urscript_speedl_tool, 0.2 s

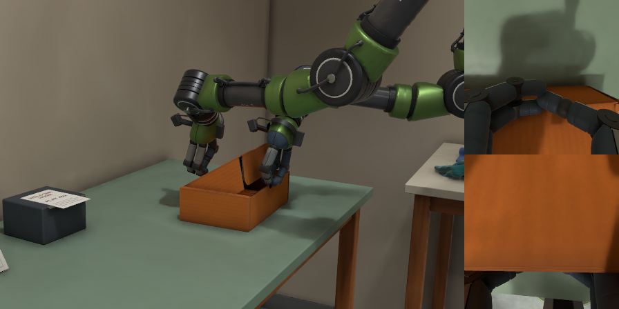R 88 378 1379, -24 97 -5, 39 14 91, 0, tips 0 -4 129, 12 4 130, -12 4 130. L -62 377 1473, -9 96 27, 44 -20 87, 0, tips 0 4 129, 12 -4 131, -12 -5 131. Base. Camera 455, 1 22 98, 100 -3 0

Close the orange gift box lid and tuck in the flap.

speedl(in_tool([0.000, 0.000, 0.000, 0.00, 0.00, 0.00]), a=5) # right
rq_move(255) # right
set_thumb([0.000, 0.000, 0.000]) # right
set_index([0.000, 0.000, 0.000]) # right
set_middle([0.000, 0.000, 0.000]) # right
speedl(in_tool([-0.110, 0.004, -0.110, -0.03, -0.30, -0.04]), a=5) # left
rq_move(255) # left
set_thumb([0.000, 0.000, 0.000]) # left
set_index([0.000, 0.000, 0.000]) # left
set_middle([0.000, 0.000, 0.000]) # left
set_base([0.000, 0.000, 0.00])
